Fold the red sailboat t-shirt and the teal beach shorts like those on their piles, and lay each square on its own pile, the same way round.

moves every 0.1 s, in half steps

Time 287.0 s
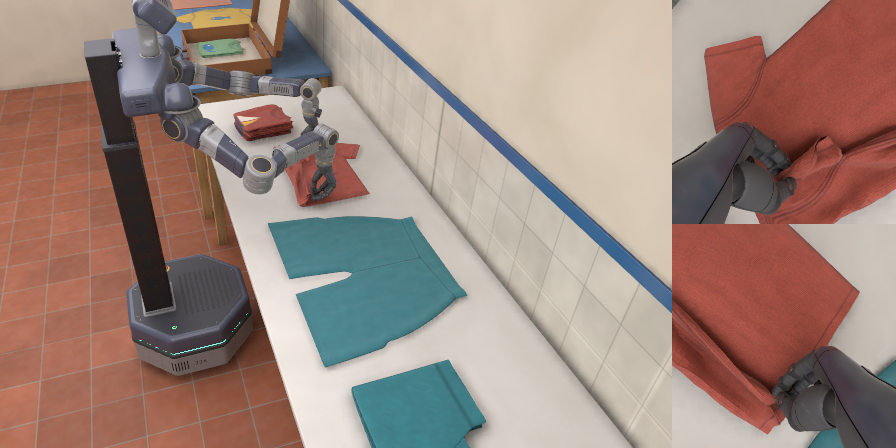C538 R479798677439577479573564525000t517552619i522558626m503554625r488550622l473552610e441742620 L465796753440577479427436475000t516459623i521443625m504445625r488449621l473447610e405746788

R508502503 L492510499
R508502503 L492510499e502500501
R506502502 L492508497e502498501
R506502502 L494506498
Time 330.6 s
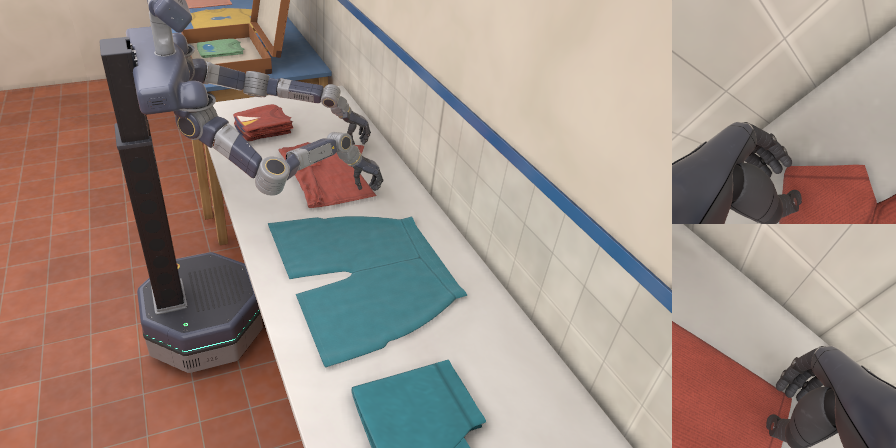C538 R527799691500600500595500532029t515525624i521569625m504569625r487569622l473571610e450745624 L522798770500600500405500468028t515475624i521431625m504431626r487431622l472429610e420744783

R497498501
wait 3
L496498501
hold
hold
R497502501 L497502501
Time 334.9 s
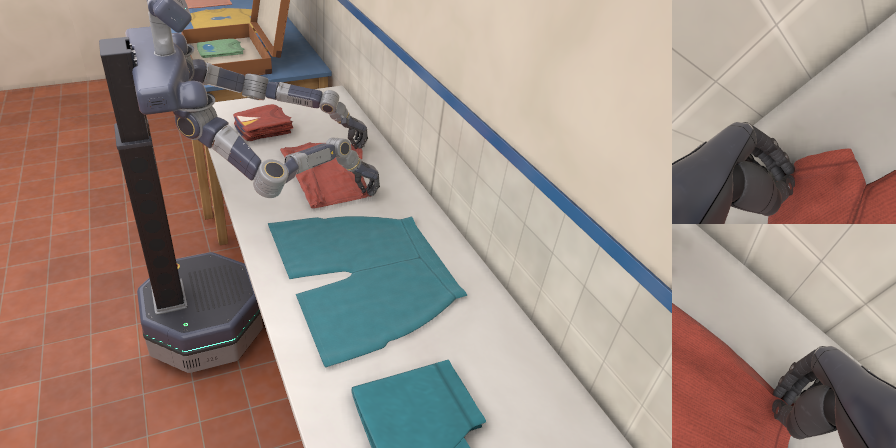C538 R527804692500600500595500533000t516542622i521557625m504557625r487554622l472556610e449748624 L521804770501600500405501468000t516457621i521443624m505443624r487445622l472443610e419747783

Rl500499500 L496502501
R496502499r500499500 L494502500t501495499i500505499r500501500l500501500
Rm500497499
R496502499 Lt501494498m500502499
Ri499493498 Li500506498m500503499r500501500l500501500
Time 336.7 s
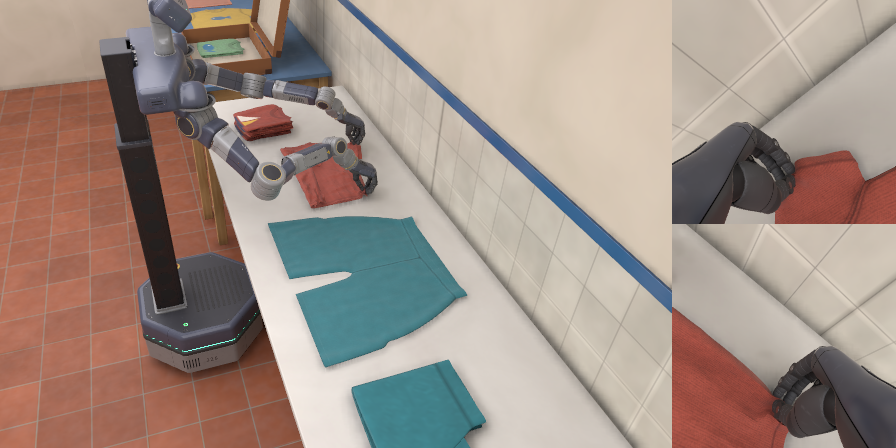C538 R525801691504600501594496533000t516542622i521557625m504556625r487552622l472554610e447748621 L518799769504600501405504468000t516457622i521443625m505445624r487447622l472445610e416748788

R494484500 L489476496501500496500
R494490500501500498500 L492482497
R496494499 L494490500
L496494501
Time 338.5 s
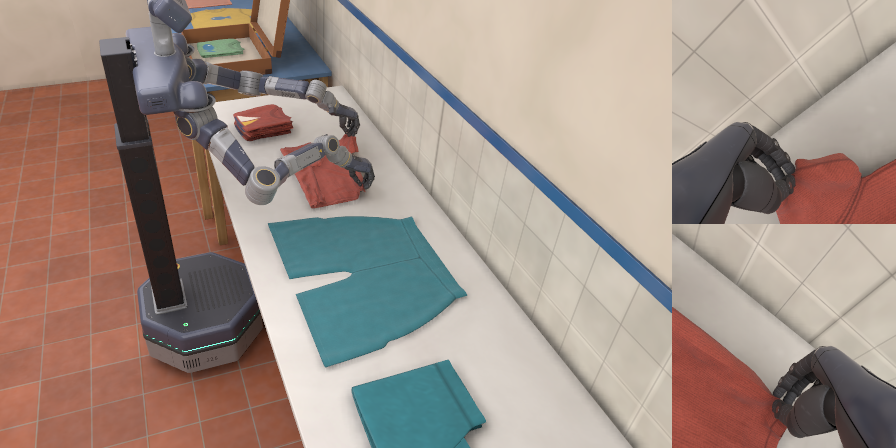C538 R523796690513599505594486532000t516542622i521557625m504556625r487552622l472554610e443750617 L513787767511599504406512468000t516456622i521443625m505445624r487447622l472445610e413748794

R489490496503500492500 L475478492502500494500
R489492496503500491500 L473476491502500494500
R487494496503500491500 L470478490502500494500e488500517
R486494497503500491500 L467480491503500492500
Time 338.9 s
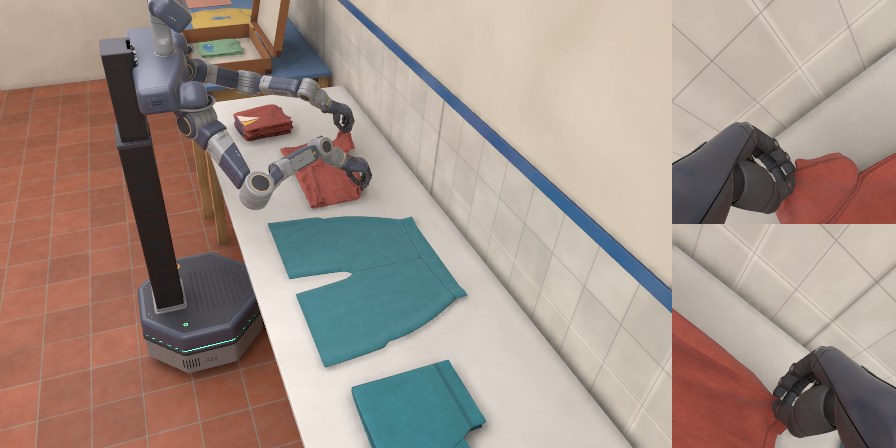C538 R521794689519598507593480532000t516542622i521557625m504556625r487552622l472554610e439752614 L508783765515599506407516468000t516456622i522443625m505445624r487447622l472445610e410750798

R486494497504500489500 L466480489503500492500
R486494497504500489500e480514491 L462482487503500492500
R487496496504500489500e480514491 L460484487503500491500
R485496495504500489500 L458484486503500491500
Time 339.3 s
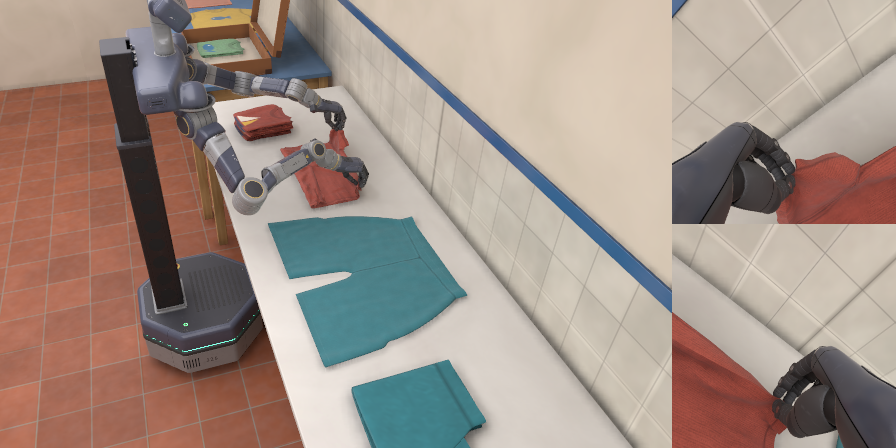C538 R518793689528595510590470531000t516542622i521557625m504556625r487552622l472554610e433756612 L499779762523597508408524468000t516456622i522443625m505445624r487447622l472445610e405752801

R484496497504500489500 L456488485503500492500
R484498497503500491500 L456492485503500491500
R482500496503500491500 L456498485503500491500
R483500494504500489500 L456504485503500491500e477518507
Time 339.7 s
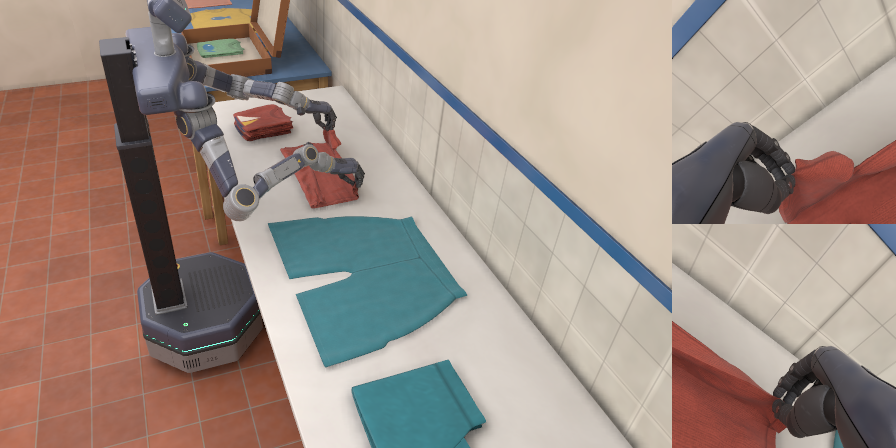C538 R515793688536593512587462530000t516543622i521557625m504556625r487552622l472554610e427761611 L490778759530595510410532469000t516456622i522443625m505445624r487447622l472445610e400757802

R483502494504500489500 L458508486503500491500e475520506
R483502494504500489500 L458512488503500491500e473522504
R483502494504500489500 L458516486503500491500
R482502496504500489500 L460516487504500489500
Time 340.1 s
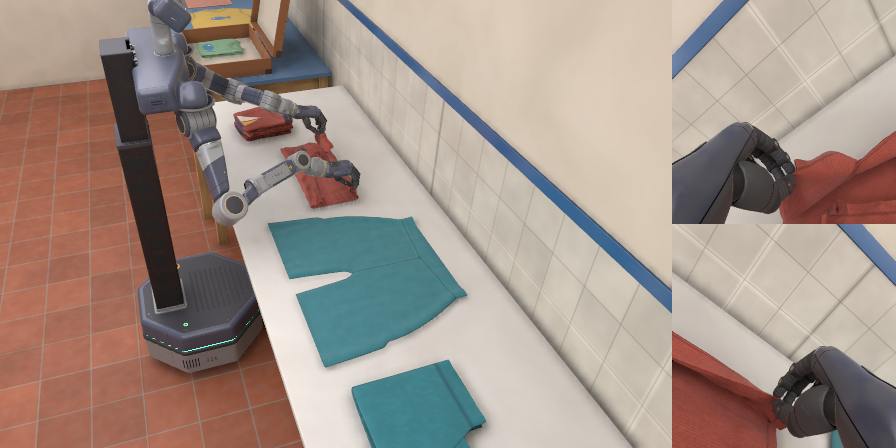C538 R512794686544589515584454529000t516543622i521558625m504556625r487552622l472554610e418768611 L482781756537592513413539470000t516456622i522443625m505445624r487447622l472445610e394762803

R484502497504500489500 L462516487503500491500
R485504495503500491500 L466516489503500491500
R487504496503500491500 L470518490503500491500
R487504496503500491500 L472520491503500492500e478514501
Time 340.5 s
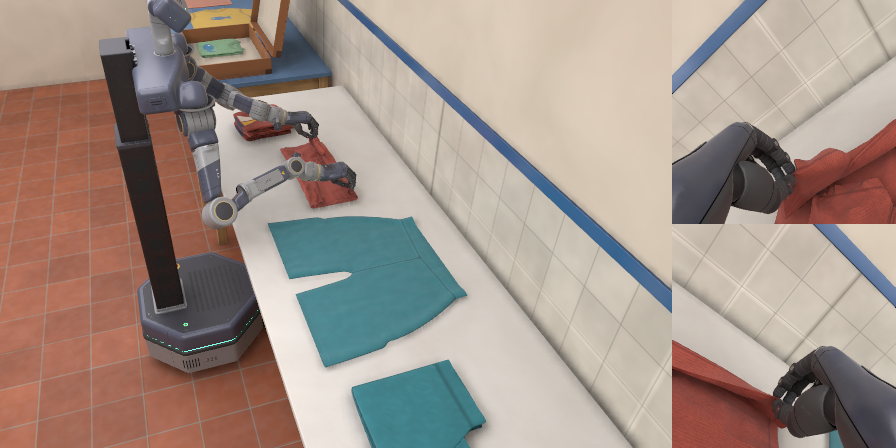C538 R510795686550585517580447528000t516543622i521558625m504556625r487552622l472554610e409773613 L475785753544589515416546471000t516456622i522443625m505445624r487447622l472445610e388767803

R489506496503500492500 L473522493502500494500
R489506496503500492500 L475524492502500494500
R490508499503500492500 L479524493502500494500
R490506499503500492500 L481522494502500494500
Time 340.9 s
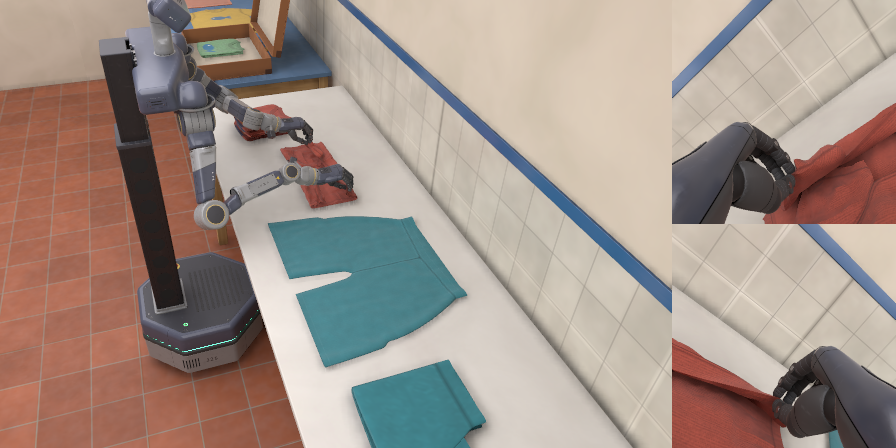C538 R508796685555581519577442527000t516543622i521558625m504556625r487552622l472554610e402777616 L470790752548586516419551472000t516456622i522443625m505445624r487447622l472445610e383770803

R491506497503500492500 L484522497504500495500
R492506497502500494500 L486520497501500496500
L490510499501500498500
hold
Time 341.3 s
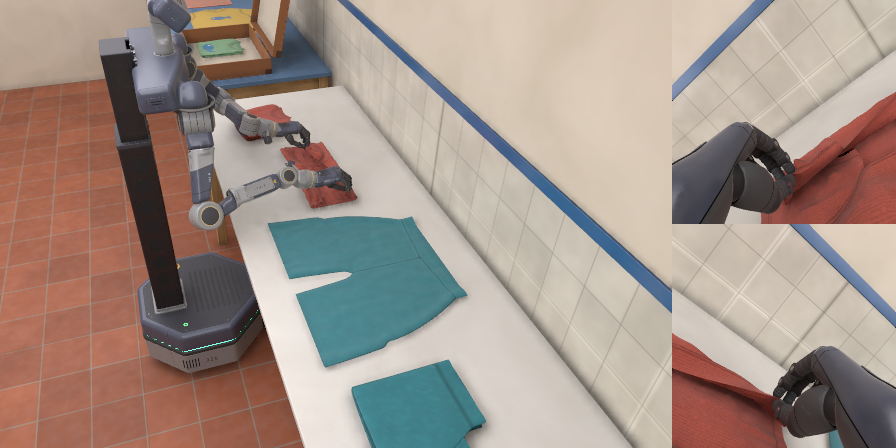C538 R507797685558579520575439526000t516543622i521558625m504556625r487552622l472554610e397780618 L468793751550585517420553473000t516456622i522443625m505445624r487447622l472445610e380772802

L498500499
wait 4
L500498500
hold
hold
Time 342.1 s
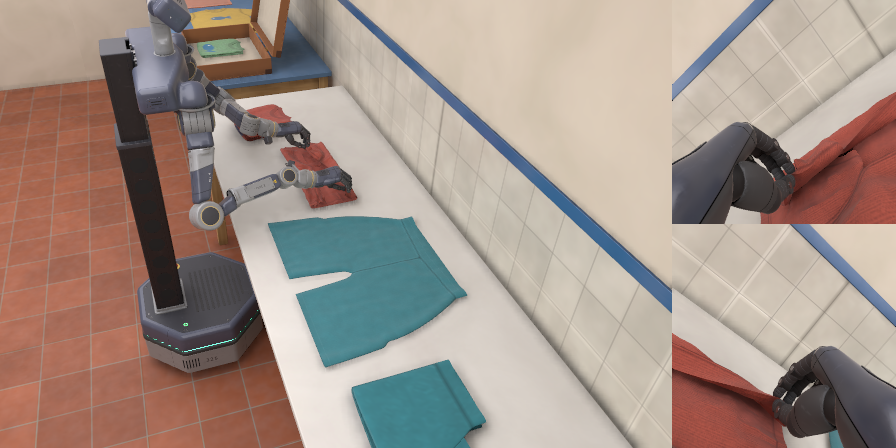C538 R507797685558579520575439526000t516543622i521558625m504556625r487552622l472554610e397780618 L469793751550585517420553473000t516456622i522443625m505445624r487447622l472445610e380772802

hold
R496500501 L492500497
R494502500501500498500 L487500496
R494502498 L482502496
R492504497 L482504496
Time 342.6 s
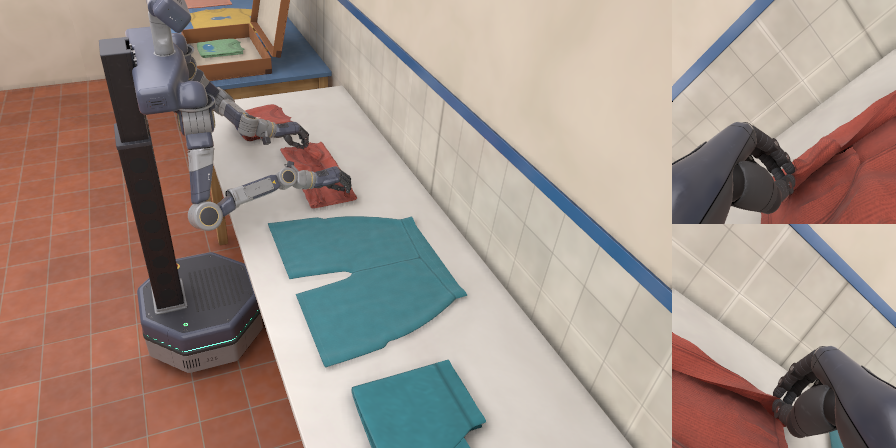C538 R506798685558579520574438526000t516543622i521558625m504556625r487552622l472554610e396780619 L467793750550585517420553473000t516456622i522443625m505445624r487447622l472445610e379773802

R492504497 L483506494e497500503
R492504497 L481506494
R492506497 L480506496i499506498
R492504499 L481508494
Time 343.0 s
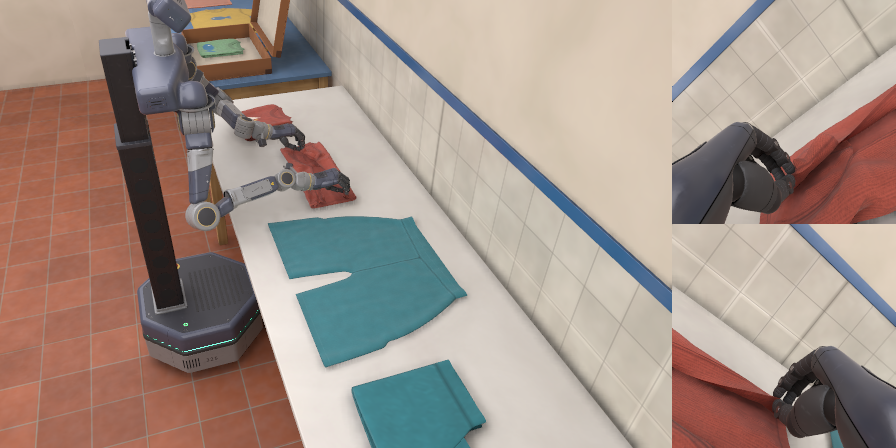C538 R505799684558579520574438526000t516543622i521558625m504556625r487552622l472554610e394781619 L463795749550585517420553473000t516456622i521443625m505445624r487447622l472445610e378773802

R492504497 L485510495
R494504500 L485510495
R494504498 L486510497
R494504498 L491510497
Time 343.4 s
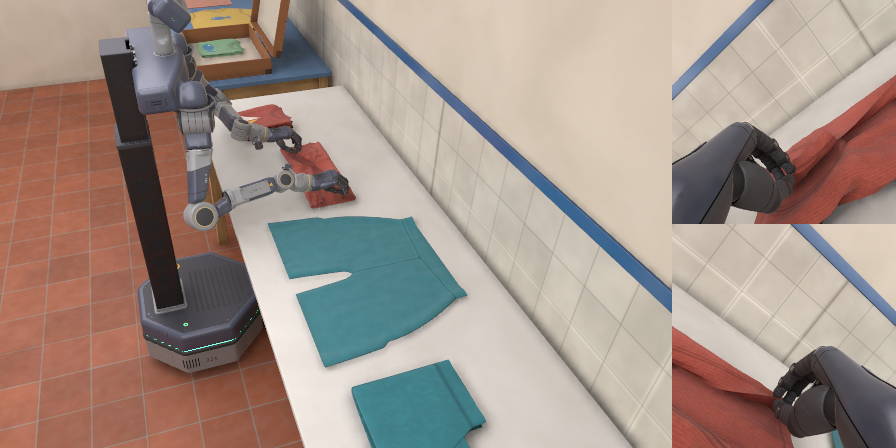C538 R504800684558579520574438526000t516543622i521558625m504556625r487552622l472554610e392781620 L460797748550585517420553473000t516456622i521443625m505445624r487447622l472445610e376774802

L494504500
hold
hold
L498500499
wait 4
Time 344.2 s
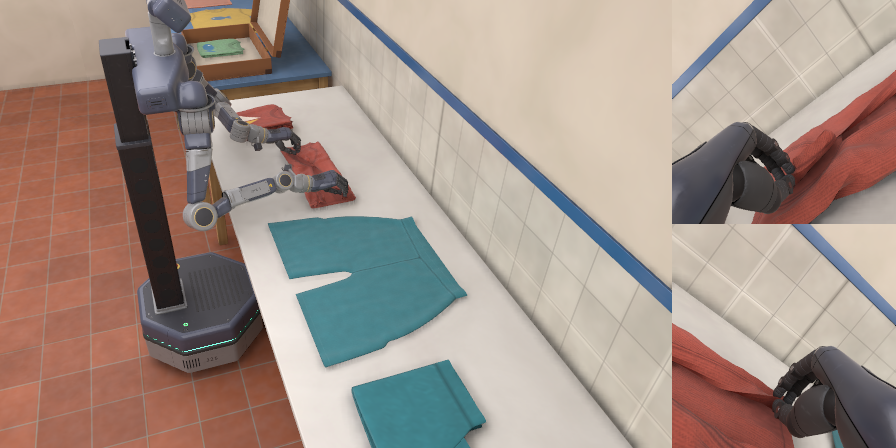C538 R504801684558579520574438526000t516543622i521558625m504556625r487552622l472554610e392781620 L459798748550585517420553473000t516456622i521443625m505445624r487447622l472445610e376774802

R498498499499500502500t500507498 Lm500501500
R498496499t500500499i500498499m500501500r500504500l500505500 L499498502499500502500t500501500i500501499m500498500r500496500l500496500
R499496502499500502500t499491501i500504500m500506500r500508500l499509500 L499498502499500504500t499510502i500496500m500493501r500492500l499491500
R499496502499500504500t499487502i500507500m500508500r500508499l500508500 L498498499499500504500t499514503i500493501m500491501r500489500l500490500
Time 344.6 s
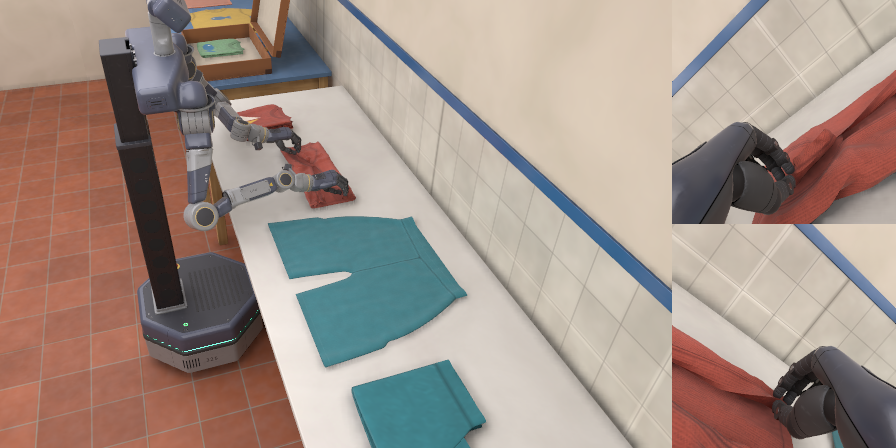C538 R504800684557580520575440526003t515540622i521558625m504558625r487556622l472559610e393780619 L459798748549586517419552472002t516459622i521442624m504442624r487443622l472441610e376774802

R498496499499500504500t499488502r500509500l500507500 L498498499499500504500t499512502i500493501r500491500
R498496499499500504500t500493501l501505500 L500498500499500504500t500507501r500495500l501496500
R498498499499500504500e517490487 L500498500499500504500
R497498501499500504500
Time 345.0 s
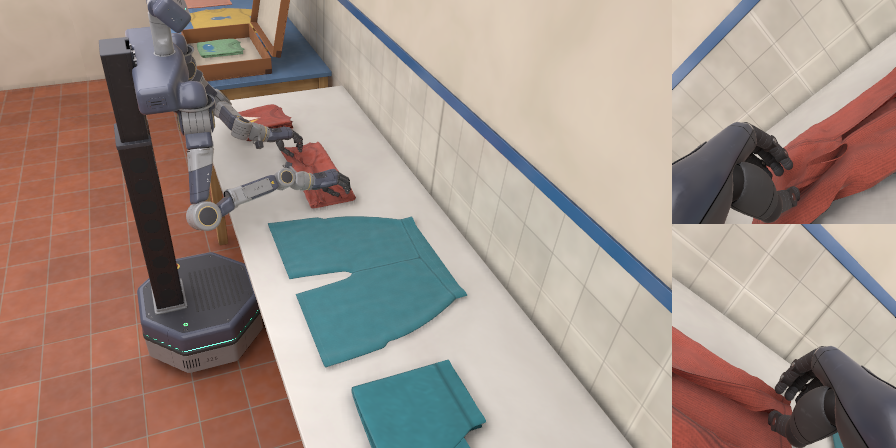C538 R504800684555582519577442527020t515529624i521564625m504565625r487565622l473566610e396779616 L459798748546587516417549472020t515471625i521435625m504435625r487435622l473433610e377775801

R498498499499500504500 L497498501497500501500
R497496501499500504500i500501500m500501500r500501500l500501500 L496498501497500503500l500499500
R490496499496500505500 L491498497498500506500
R481496494497500508500t500499500m500501500r500501500l500502500 L483498494497500508500t500501500i500499500m500499500r500499500l500499500
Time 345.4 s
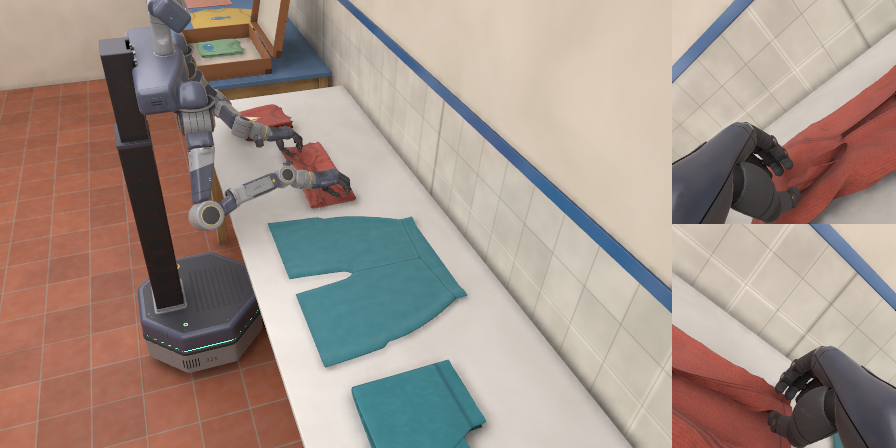C538 R504800684552583518579445527021t515529624i521565625m504565625r487565622l473567610e398777614 L459798748544589515416546471021t515471625i521435625m504435625r487435622l473433610e376775801

R475496492497500509500 L477496492497500508500
R473496493496500511500t500499500i500501500m500501500r500501500 L473496491497500509500t500502500i500498500m500498500r500498500l500499500
R475498492496500513500t500499500r500501500 L473496491496500511500t500501500i500499500r500499500e503500499
R479496493495500515500t500498500i500502500m500502500r500502500l500501500 L477496494496500513500t500501500i500499500r500499500l500498500
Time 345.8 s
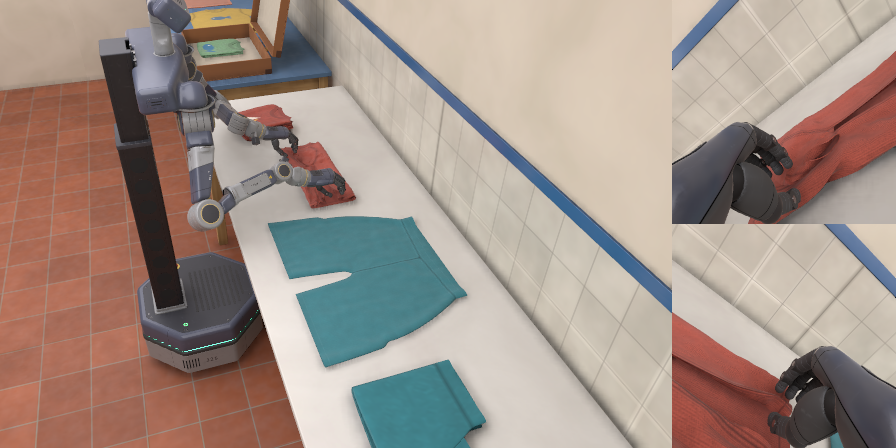C538 R498799682544588515584453529023t515528624i521566625m504566625r487567622l473569610e399772609 L453797746537592513413539470024t515473625i521434625m504433625r487433622l473432610e376775801

R483494494495500515500t500499500m500501500 L482494496496500513500t500501500i500499500
R487492494493500515500t500499500m500501500l500502500 L484492497496500513500m500499500r500499500
R490488492492500516500 L485488499496500513500t500501500i500499500r500499500
R490484492494500517500t500499500i500501500m500501500r500501500 L487484502496500513500t500502500i500499500m500498500r500498500l500499500
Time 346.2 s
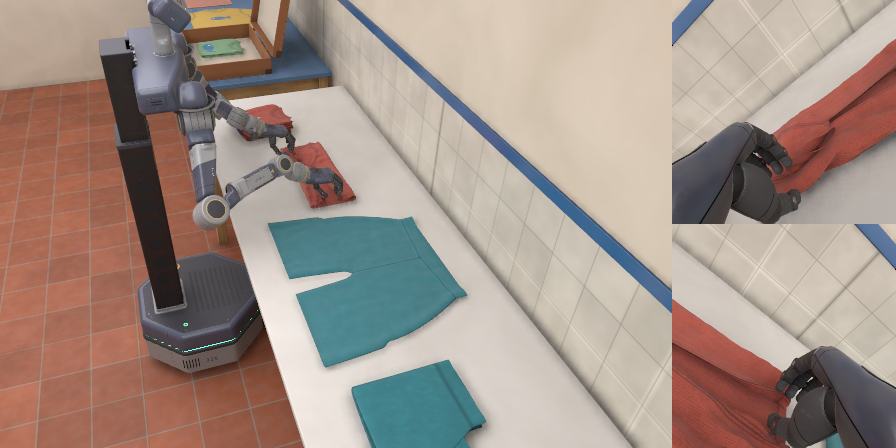C538 R495798680533594511589465531026t515526624i521567625m504567625r487568622l473570610e406765604 L450796745527596509409529469026t515474625i521433625m504433625r487432622l473430610e377776799

R492480491495500515500 L487480500496500513500i500499500r500499500
R492476491495500515500t500498500i500501500m500501500r500501500l500501500 L489476503496500513500i500499500r500499500l500498500
R494476492495500515500i500501500r500501500 L490474505496500513500i500499500
R496474492495500515500i500501500m500501500r500501500l500501500e540456488 L490474505496500513500i500499500m500499500r500499500
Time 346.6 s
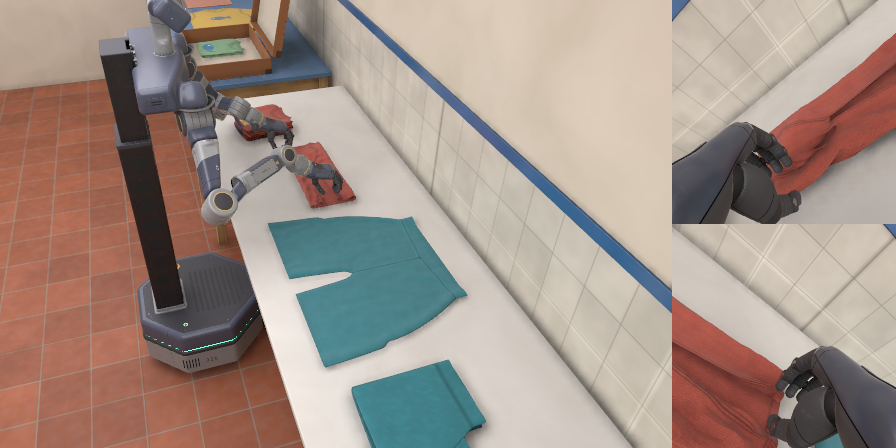C538 R493794678522597507592477532029t514525624i521569625m504569625r487569622l473571610e413757600 L447791745517598506407518468029t515475625i521431625m504431625r487431622l473428610e379776798

R498474493496500513500e537456489 L492474506496500511500
R498474493496500513500i500501500m500501500r500501500l500501500 L496474507496500511500t500501500i500499500r500499500
R500476494496500511500 L496476507497500509500
R499478496497500509500 L496480505497500508500
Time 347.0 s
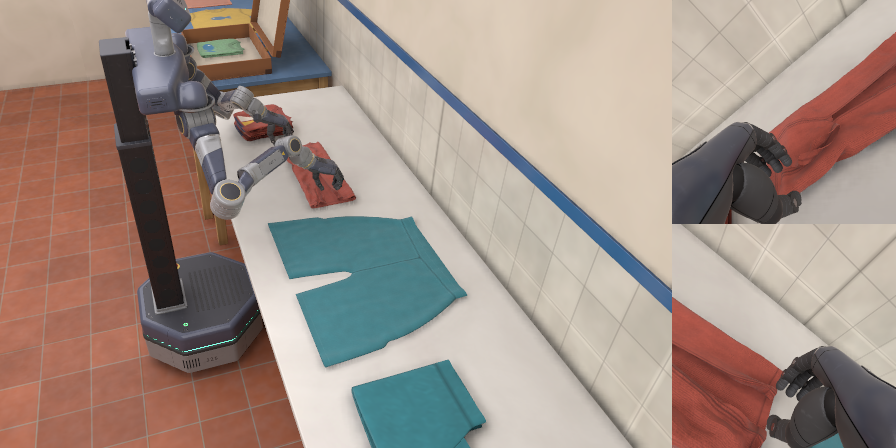C538 R493788676512599504594487532030t514524624i521570625m504570625r487570622l472572610e420749598 L446786746508600503406509468030t514476625i521430625m504430625r487430622l473428610e384775797

R499486497 L497486503
hold
hold
hold
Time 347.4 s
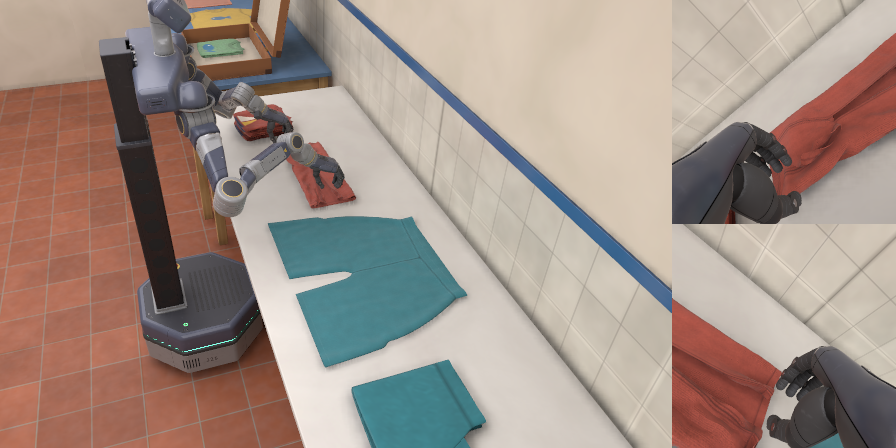C538 R493787676510599504594490532030t514524624i521570625m504570625r487571622l472572610e422747598 L446784747507600503406507468031t514476624i521430625m504430625r487430622l473428610e385774797

R503498499498494499500t501493500i500506500m500507500r500506500l500507500 L501496496500504500500t501507500i500494500m500494500r500494500l500493500
R509496499498488499500 L506494489500510500500
R513496500497486501500 L507492485499514502500
R511496499499486502500t500498500 L506492483499516502500t500502500
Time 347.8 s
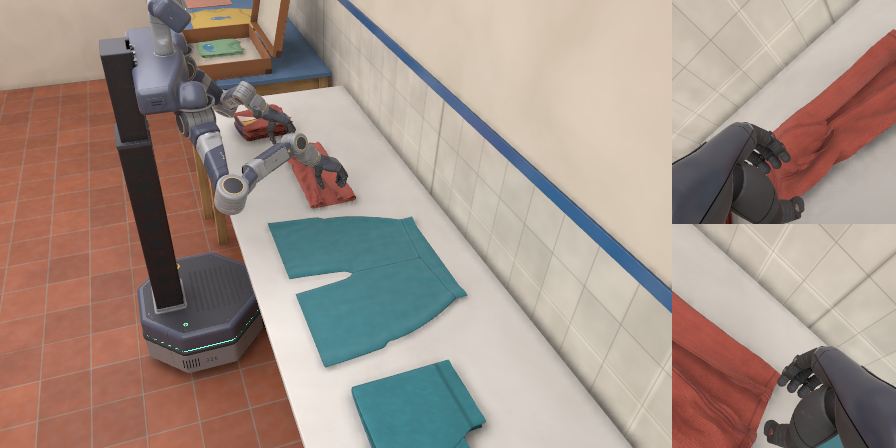C538 R495787675509600503591491540043t515518624i521576625m504576625r487576622l472579610e423744598 L447783744506600502403506475043t515482624i521424625m504424625r487424622l472421610e387773797

R511494499500484500500 L506492481500516500500
R514494496498484499500 L508492482500516500500
R515494499497482501500 L509492480499518502500
R515494501499482502500 L511492478499520502500
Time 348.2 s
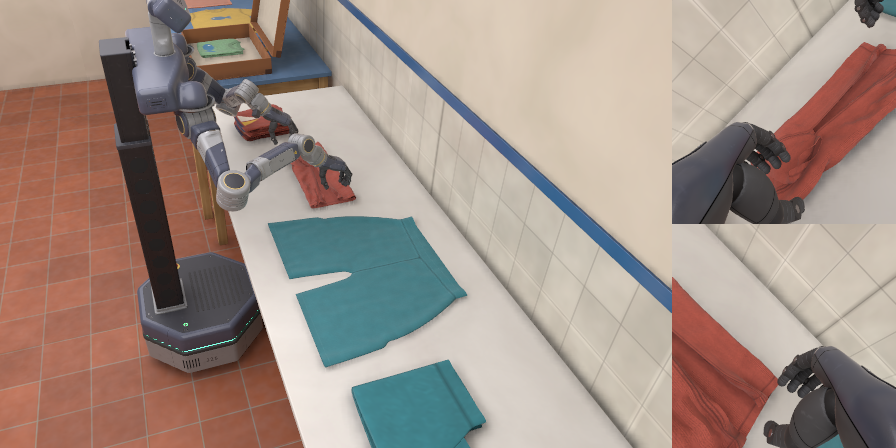C538 R498786675507600503585492552043t515518624i521576625m504577625r487576622l472579610e425741597 L450781739505600501401505488043t515483625i521424625m504424625r487424622l472421610e390771797

R515494501500480500500 L512492477500520500500
R515496501500480500500e514480503 L511492474500520500500e518484504
R515496501497480501500 L511494474499522502500
R514496503497478501500 L511494472499522502500
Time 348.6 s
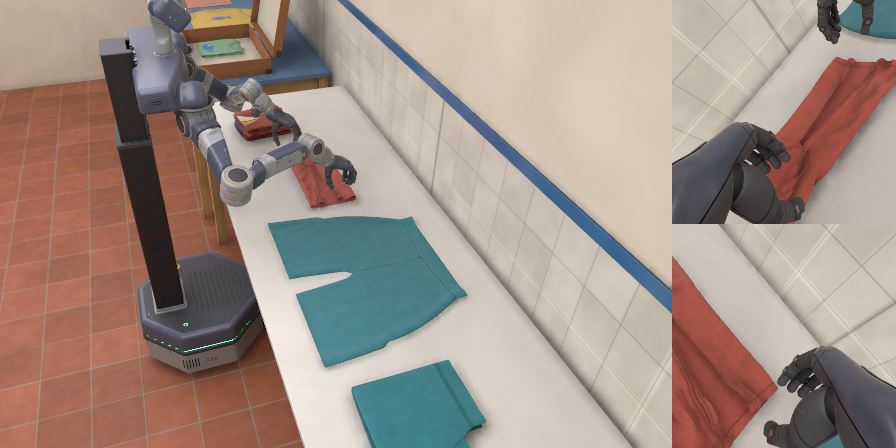C538 R502785675506600503576494565043t515518624i521576625m504577625r487576622l472579610e428736597 L453780734504600501400504505043t515483625i521424625m504424625r487424622l472421610e394768797

R514496503497476501500 L514496471499522502500
R512496502497476501500 L515496469499522502500
R512496502497478501500 L515496469500524500500
R512498502497476501500 L513496466500524500500
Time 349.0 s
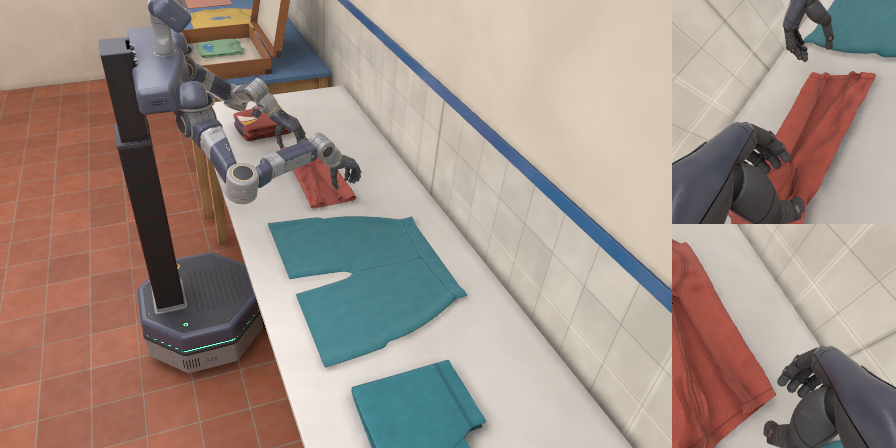C538 R505785675504600502563496577043t515518624i521576625m504577625r487576622l472579610e431736599 L456780726503600501403502523043t515483625i521424625m504424625r487424622l472421610e398765796

R511498504499476502500 L514496465499524502500
R509498503499476502500 L516498465499524502500
R509498503497476501500 L516498463499524502500
R508498503497476501500 L516498463499524502500e527480490
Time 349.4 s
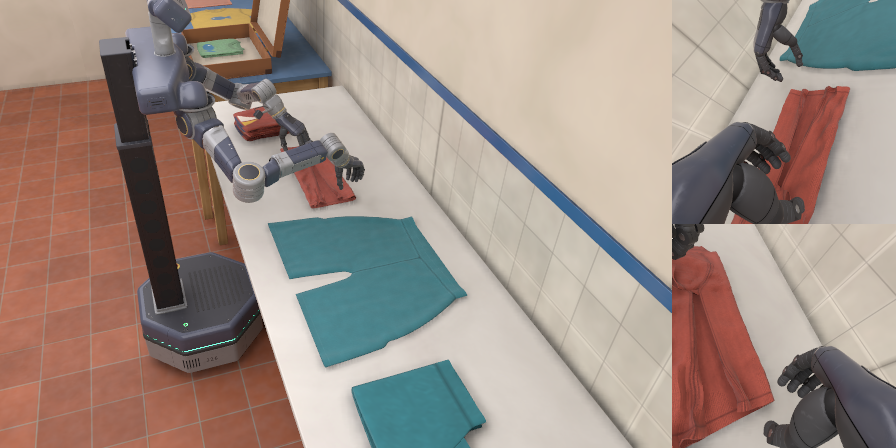C538 R508785676502600502548498588043t515518624i521576625m504577625r487577622l472579610e435737603 L460779718501600500408500540043t515483625i521424625m504424625r487424622l472421610e404762793

R508498503497474501500 L516498463499526502500e525480489
R506498502497474501500 L516500463500526500500e524484485
R505498504497476501500 L517500461498524499500e523486482
R503498503497476501500 L518502460498524499500
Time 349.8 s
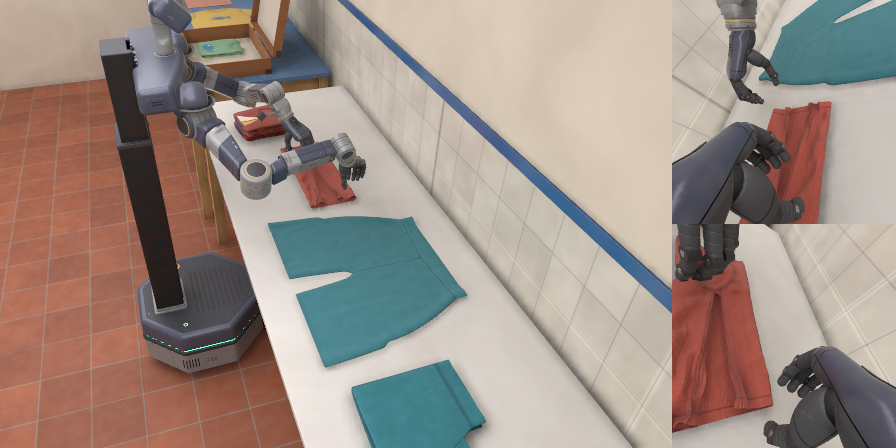C538 R510785676500600500530500595043t515518624i521576625m504577625r487577622l472579610e440737607 L465779709500600500418500557043t515483625i521424625m504424625r487424622l472421610e409758790

R501500503497476501500 L518506460500524500500
R501502504500476500500e521494520 L516508459500524500500
R500504506500476500500 L516510459499524497500
R500506506498478499500 L518512460499522497500
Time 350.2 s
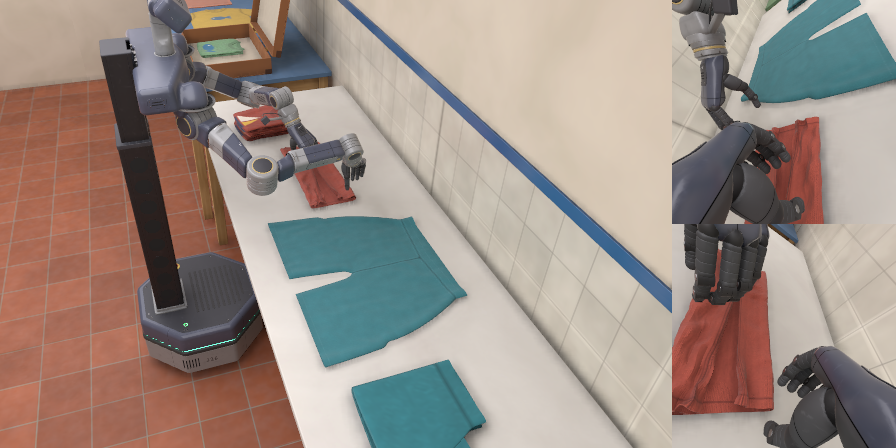C538 R510785677500600500512500599043t515518624i521576625m504577625r487577622l472579610e444736611 L469782700500600500430500571043t515483625i521424625m504424625r487424622l472421610e414756784

R499508510500478500500 L518516460500522500500
R499510510500478500500 L518516460500522500500
R499512510500478500500 L516516459498522499500
R496512511500478500500 L516516459498520499500
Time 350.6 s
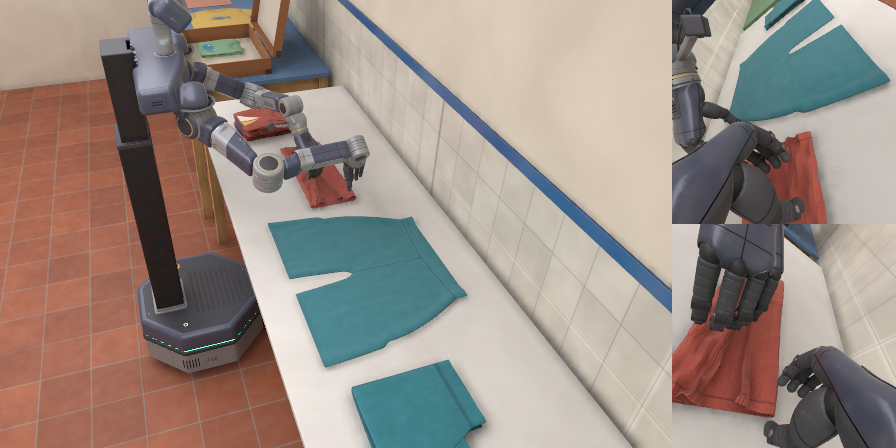C538 R511788679500600500495500600043t515518624i521576625m504577625r487577622l472579610e448737616 L473786691500600500443500582043t515483625i521424625m504424625r487424622l472421610e418754777

R496512513500480500500 L515518461501520498500
R496512511500482500500 L515518463501520498500e515486463
R496512511498482499500 L515518463498518499500e515484463
R496512511498482499500 L516516465498516499500
